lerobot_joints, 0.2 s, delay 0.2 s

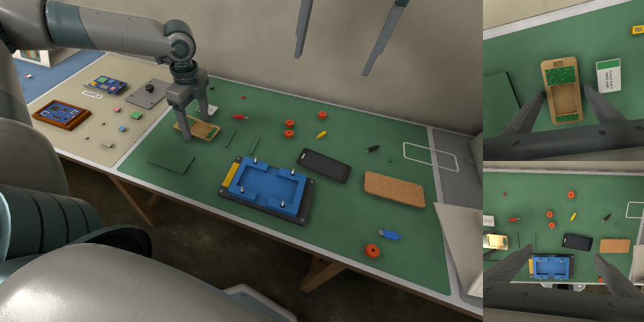R joints 115 1 -91 72 114 -97 72, 596 92 279, 0 0 -100, 0 -100 0, 128. L joints 112 67 -122 116 92 -75 -42, 510 415 19, 0 0 -100, 100 3 0, 86. Torso joints 576. Base. Camera 121 39 512, 54 30 -79, 48 -88 0
{"right_j1.pos": 114.7, "right_j2.pos": 1.4, "right_j3.pos": -91.4, "right_j4.pos": 72.3, "right_j5.pos": 113.8, "right_j6.pos": -96.6, "right_j7.pos": 72.1, "right_grip.pos": 100, "left_j1.pos": 111.8, "left_j2.pos": 67.2, "left_j3.pos": -122.4, "left_j4.pos": 115.8, "left_j5.pos": 91.8, "left_j6.pos": -75.3, "left_j7.pos": -42.0, "left_grip.pos": 67, "t1.pos": 576.2, "forward.pos": 0.0, "left.pos": 0.0, "turn_left.pos": 0.0}

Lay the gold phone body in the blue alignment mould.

{"right_j1.pos": 114.7, "right_j2.pos": 1.4, "right_j3.pos": -91.4, "right_j4.pos": 72.3, "right_j5.pos": 113.7, "right_j6.pos": -96.6, "right_j7.pos": 72.1, "right_grip.pos": 100, "left_j1.pos": 111.7, "left_j2.pos": 67.2, "left_j3.pos": -122.5, "left_j4.pos": 115.7, "left_j5.pos": 91.8, "left_j6.pos": -75.3, "left_j7.pos": -42.2, "left_grip.pos": 49, "t1.pos": 576.2, "forward.pos": 0.0, "left.pos": 0.0, "turn_left.pos": 0.0}
